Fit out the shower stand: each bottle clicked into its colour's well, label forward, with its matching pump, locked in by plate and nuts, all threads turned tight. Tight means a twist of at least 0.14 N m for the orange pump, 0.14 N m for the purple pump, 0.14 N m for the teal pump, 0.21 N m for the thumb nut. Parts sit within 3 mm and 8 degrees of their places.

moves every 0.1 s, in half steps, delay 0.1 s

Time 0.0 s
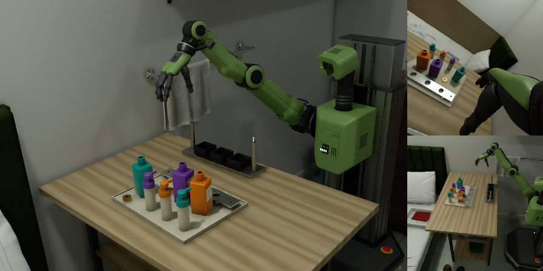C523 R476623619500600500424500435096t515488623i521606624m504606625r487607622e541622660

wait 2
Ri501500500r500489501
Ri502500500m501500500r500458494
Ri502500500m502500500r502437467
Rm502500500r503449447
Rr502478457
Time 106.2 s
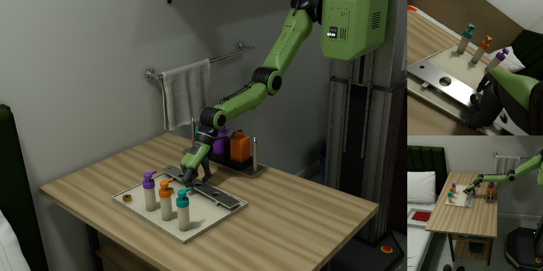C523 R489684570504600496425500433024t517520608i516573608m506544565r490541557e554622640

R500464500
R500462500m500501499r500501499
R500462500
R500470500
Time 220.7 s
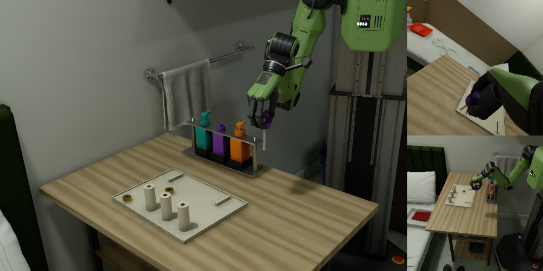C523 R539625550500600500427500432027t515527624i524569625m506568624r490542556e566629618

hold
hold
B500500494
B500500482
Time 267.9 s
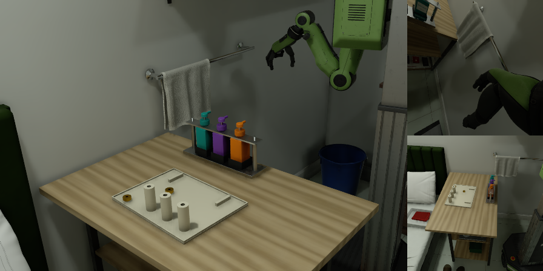C523 R587634736513596525402508517072t515503625i524590626m506591626r490540566e642640697

B531498446
B523499462
B514499478
R501498497 B505499493
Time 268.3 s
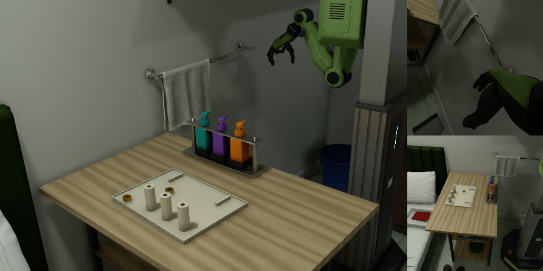C523 R591634752516596522405508531072t515503625i524590626m506591626r490540566e640640705

B501499505
R501498497 B501499516
B503499524
B505499532
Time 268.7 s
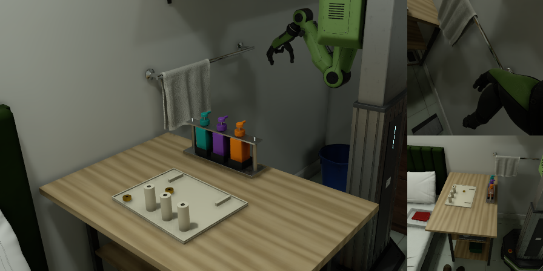C523 R589633751515596523405508529072t515503625i524590626m506591626r490540566e638640707

B506499538
R497500499500498500500 B507500546
B508500553
B509500559
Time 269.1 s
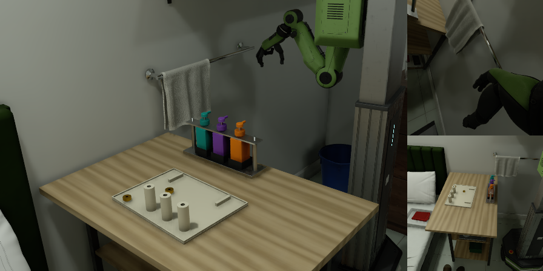C523 R575633746512596525402508518072t515503625i524590626m506591626r490540566e631640708

B510500564
B510500570
B511500575
B512500580
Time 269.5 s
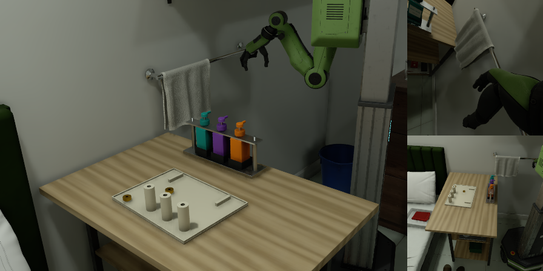C523 R556633736508596527400508499072t515503625i524590626m506591626r490540566e618640708

B513500584
B513500587
R499500498 B513501589
B514501590
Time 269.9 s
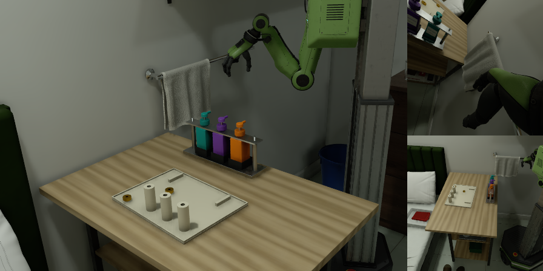C523 R535634717501596528403508476072t515503625i524590626m506591626r490540566e602640705

B514501591
B513501590
B513501589
B513501587
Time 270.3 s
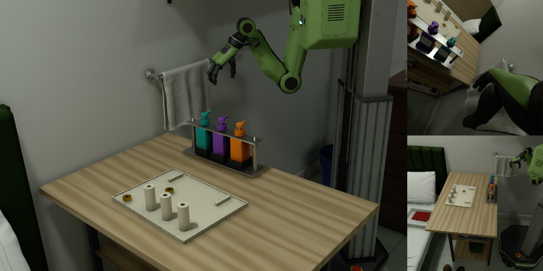C523 R518634693494596527413508452072t515503625i524590626m506591626r490540566e586640698

B513501584
B512501580
B512500576
B511500571
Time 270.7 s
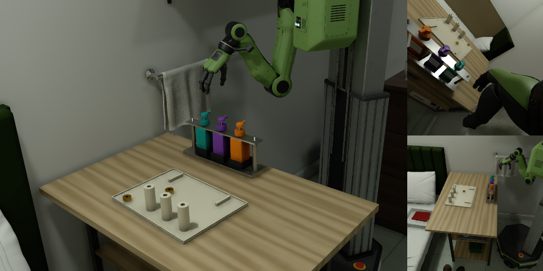C523 R508633667488596525426508433072t515503625i524590626m506591626r490540566e573640687

B510500565
B509500559
B508500552
B507500545
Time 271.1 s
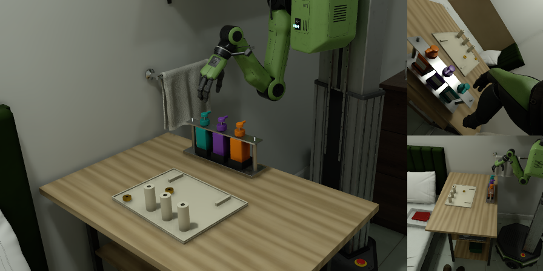C523 R505633646484596522439508421072t515503625i524590626m506591626r490540566e565640677

R501500502 B506500537
B505500528
B503500520
B502500512
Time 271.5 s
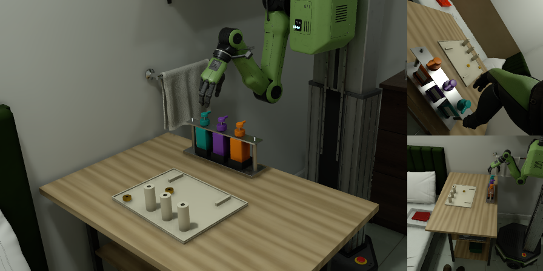C523 R505634634482596521447508415072t515503625i524590626m506591626r490540566e561640671

R501498502
hold
hold
hold
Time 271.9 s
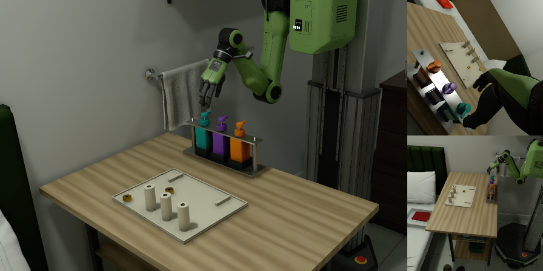C523 R505633632481596521449508415072t515503625i524590626m506591626r490540566e560640669

hold
R489512500500506500500
R478524500497512499500
R471534509491524504500
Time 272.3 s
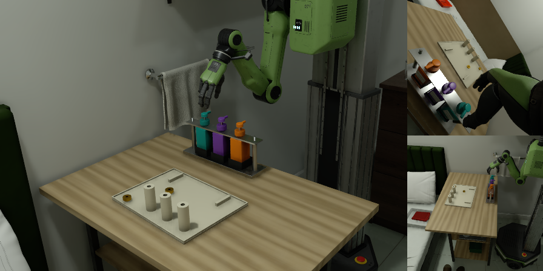C523 R503635632482596521446508416072t515503625i524590626m506591626r490540566e560640670

R470536521486532508500
R476530527484528509500
R485520521488520507500
R491510510493510505500
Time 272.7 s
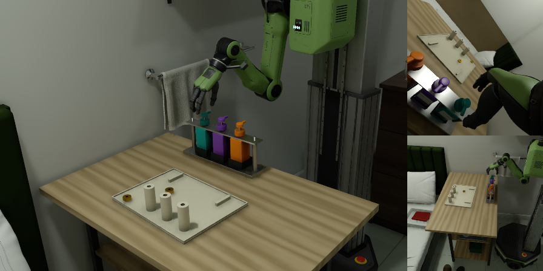C523 R498641636482597515431498427072t515503625i524590626m506591626r490540566e563642681

hold
hold
R500500500500500500500
Ri499501500
R501508502t500506500i499498500m500497499r500500499
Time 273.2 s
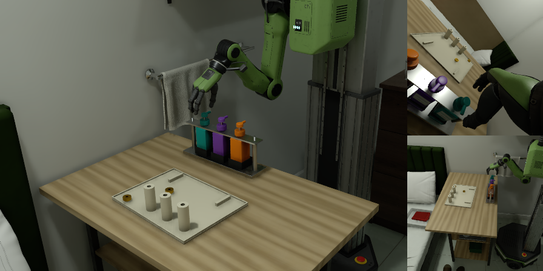C523 R497642637481597514429496429072t515503625i524590626m506591626r490540566e564642685

R502518499t500501500i500499500m500499500r499500500
R502532499498500501500t500509500i500496500m500496499r500500499
R500544500t500498500i500500499m500501500r500500501
R501552502499500498500i500501500
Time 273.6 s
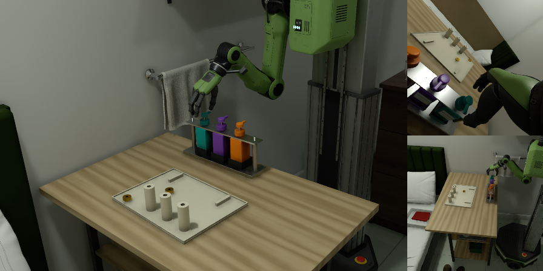C523 R497646637481597514429496429067t515507625i524589626m506589625r490540566e567642687

R500552500i500502500
R500548500
R500540500498500501500
R500528500
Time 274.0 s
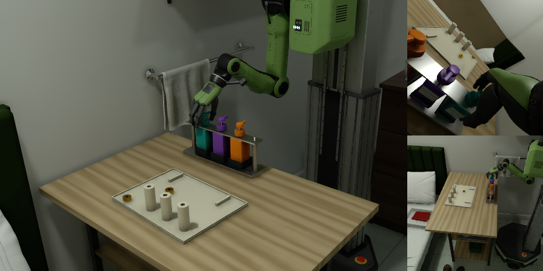C523 R497656637482597513429496430070t515505625i524590626m506590625r490540567e572642691

R500520500
hold
hold
hold
